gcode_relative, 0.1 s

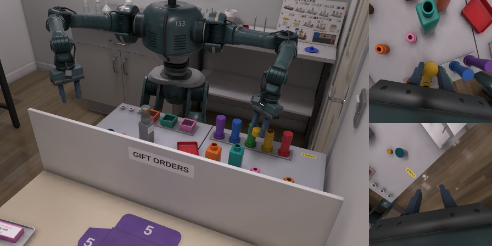R 541 -258 171, 0 0 -100, 78 -63 0, 45. L 503 446 122, 15 -15 -98, -70 -72 0, 34. Base. Camera 1509 394 795, -81 -18 -56, -23 97 3

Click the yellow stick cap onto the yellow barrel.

T2 G91 G1 X-12.7 Y11.2 Z6.5 A-0.1 B-0.2 C-1.3 S23.3
